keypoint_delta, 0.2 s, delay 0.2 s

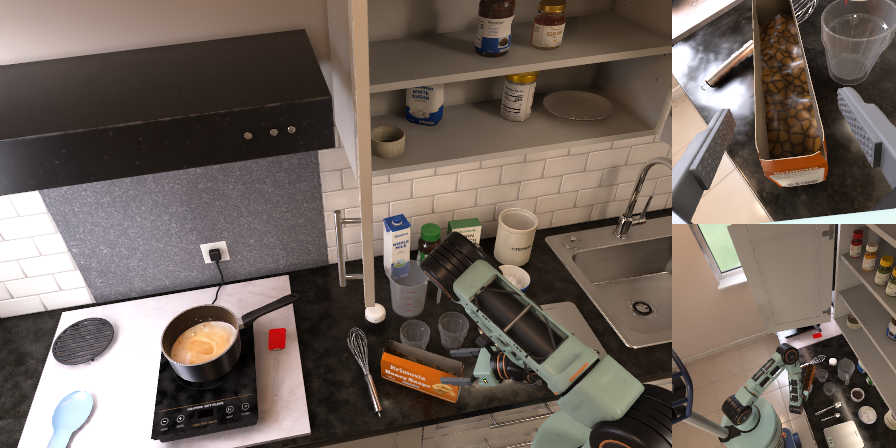R 223 1123 801, -79 49 37, 43 0 90, 80. Camera 2117, -4 62 78, 100 6 0

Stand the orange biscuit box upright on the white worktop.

R520435490501499500500499500
